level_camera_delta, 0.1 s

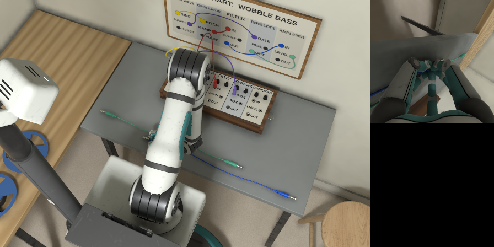R -167 1526 756, -57 72 39, -15 -56 81, 4, tips 0 -13 146, 6 -4 143, 5 7 144, -5 6 144, -16 2 147. Base. Camera 2347, -3 88 48, 100 3 0

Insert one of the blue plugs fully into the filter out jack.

R499496500500500500501t500518489i482508487m487483486r513483486l530501482 B500500500
